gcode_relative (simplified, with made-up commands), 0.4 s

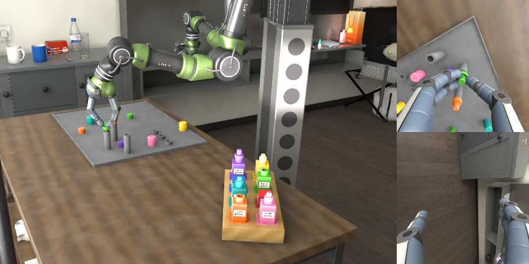R 225 -540 120, 26 -58 -77, 31 -71 63, 126, tips 0 -75 146, 12 74 147, -12 74 147. L 555 299 99, -5 1 -100, 99 -15 -5, 7, tips 0 12 145, 12 -12 147, -12 -13 147. Base. Camera 430 1627 574, -12 -92 -36, -99 12 2

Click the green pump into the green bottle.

T2 G91 G1 X-34.1 Y29.2 Z72.9 A0.0 B-0.1 C2.2 S0.0
T2 M100 (index) 0.0 1.3 -0.3
T2 M100 (middle) 0.0 0.9 -0.3
